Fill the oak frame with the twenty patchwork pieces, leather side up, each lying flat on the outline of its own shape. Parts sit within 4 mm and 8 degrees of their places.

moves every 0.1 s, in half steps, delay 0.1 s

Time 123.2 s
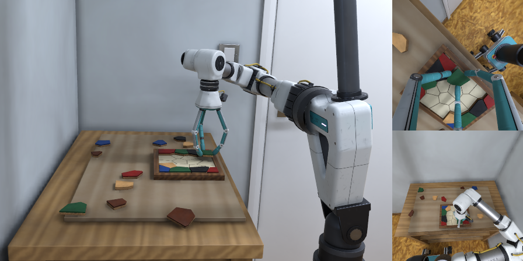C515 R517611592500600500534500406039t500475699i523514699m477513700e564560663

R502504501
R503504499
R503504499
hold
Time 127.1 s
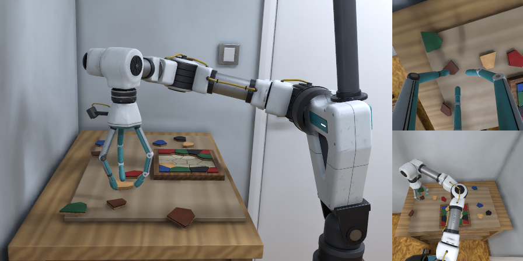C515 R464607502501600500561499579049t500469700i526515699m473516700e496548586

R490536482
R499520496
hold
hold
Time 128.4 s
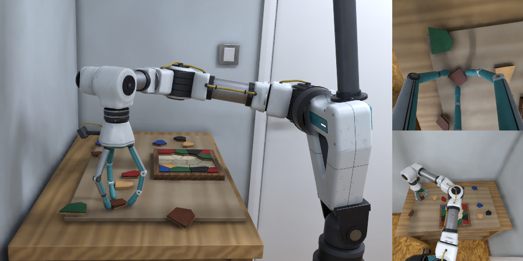C515 R461617499501600500553500585049t500469700i526515699m473516700e494553582

hold
R503498499t500503500i498499500m503498500
Rt500505500i496497500m505497500
Rt500505500
Rt500505500i496498500m505497500
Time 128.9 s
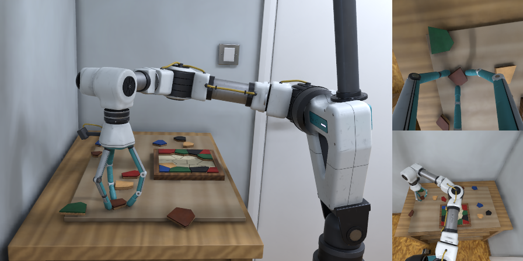C515 R461618499501600500553500585043t500472700i524514699m476514700e494554581

Rt500505500i496498500m505497500
Rt500502499i498499499m503498499
R503496499t500504498i494497498m506496497
R503478499
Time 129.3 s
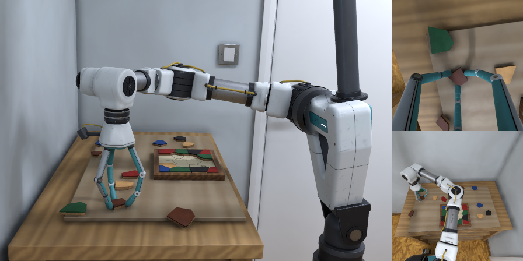C515 R461618499501600500553500585038t500475699i523513699m478513700e494554581

R506456502499504502500t500504499m505497498
R519440517499516502500i495497499
R537438540500532500500e511468546
R560454572500556500500e518474581
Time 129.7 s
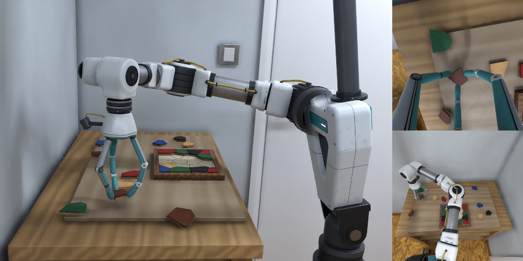C515 R463610501500600499557501582038t500475699i522513699m479513699e495551583

R577470595500574500500e528482607
R590486608501586498500
R595492611501590498500
R594498611501590498500
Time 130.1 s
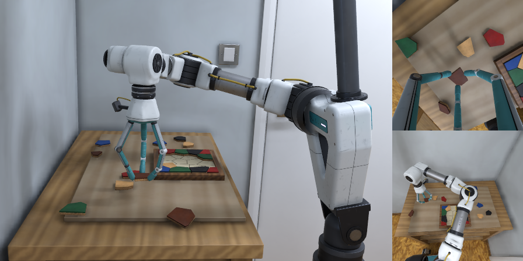C515 R476605518499600499588501548038t500475699i522513699m479513699e499546600

R594498611501590498500
R594498611501590498500
R594498611501590496500
R594498611501590496500e586506611
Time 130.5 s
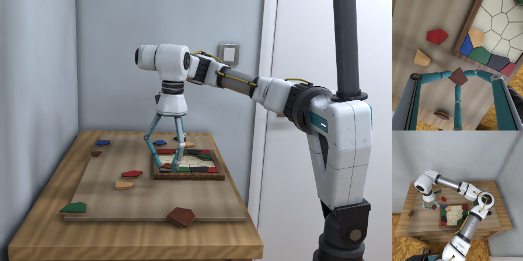C515 R492605538498600499600501494038t500475699i522513699m479513699e510547622

R594498611501590496500e599506611
R594498611503590499500
R592500606501586498500
R579508589501574498500
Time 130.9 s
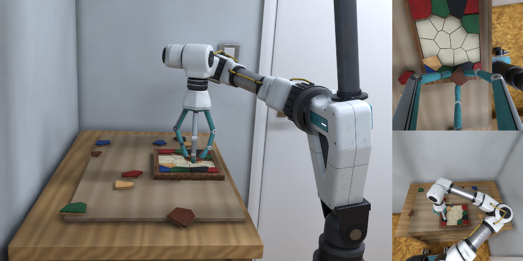C515 R509605559499600499582501442038t500475699i522513699m479513699e527548642

R561518568501556498500
R535526538503534499500
R516528514
R504518501
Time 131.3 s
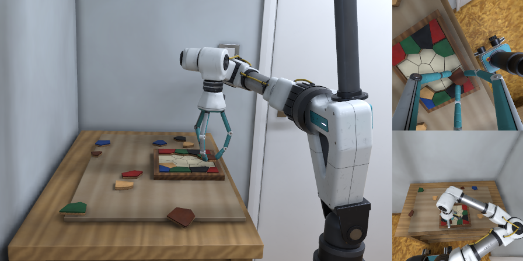C515 R519609571499600500559500419038t500475699i522513699m479513699e543552654

R501508498501500498500
hold
hold
hold
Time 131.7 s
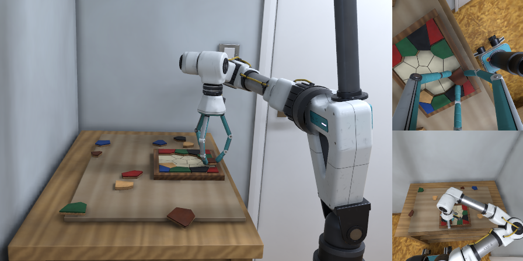C515 R519611571500600500559500419038t500475699i522513699m479513699e543553654

R501498496500502500500
R501500496500506500500
R501502496
R503504497
R503504499i494498498m505496499
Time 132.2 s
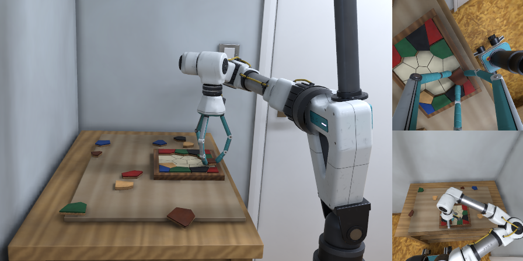C515 R519612571500600500557500418038t500475699i522513699m479513699e543553654

R503504499
hold
hold
R504498495
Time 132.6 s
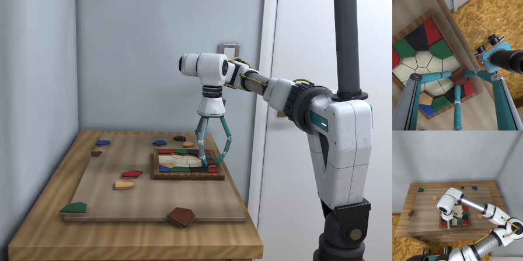C515 R519613571500600500556500417038t500475699i521513699m478512699e543554654

hold
R504498495
hold
Ri496497499m506498499
hold
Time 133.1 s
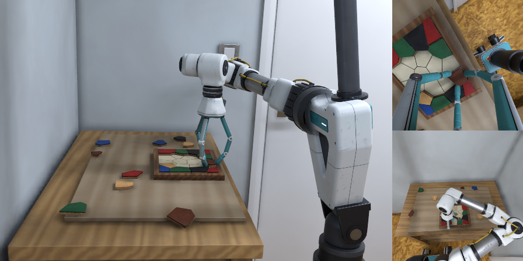C515 R519613570500600500556500417038t500475699i521513699m478512699e543554654

hold
Rt500502500i497498500m503499500
Rt500499500i499500500m500499500
Ri500501500m499500500
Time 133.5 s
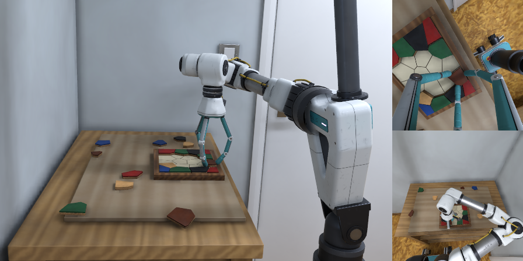C515 R519613570500600500556500417038t500475699i522513699m478513700e543554654

Rt500498500i501501500m498501500
Rt500498500i502501500m497501500
Rt500497500i502502500m497502500
Rt500496500i504502500m494503500
